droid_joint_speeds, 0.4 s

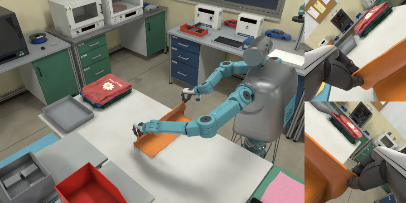R joints 87 -19 -93 78 25 -92 93, 494 193 114, 28 2 -96, 96 7 28, 0, tips 14 38 125, 22 50 125, 4 49 126. L joints -39 89 34 72 -53 28 139, 509 646 115, 28 1 -96, -96 -1 -28, 0, tips 14 -37 125, 22 -48 125, 4 -47 125. Torso joints 250. Base. Camera -338 1391 1204, 55 -58 -60, -74 -67 -4

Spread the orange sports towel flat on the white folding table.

[-0.36, -0.03, -0.10, 0.26, -0.61, -0.31, 0.09, 1.00, 0.000, 0.000, 0.000, 0.000, 0.000, 0.000, 0.000, 0.000, 0.000, 0.14, -0.56, 0.14, 0.25, -0.12, -0.05, -0.34, 1.00, 0.000, 0.000, 0.000, 0.000, 0.000, 0.000, 0.000, 0.000, 0.000, -0.001, 0.000, 0.000, 0.000]
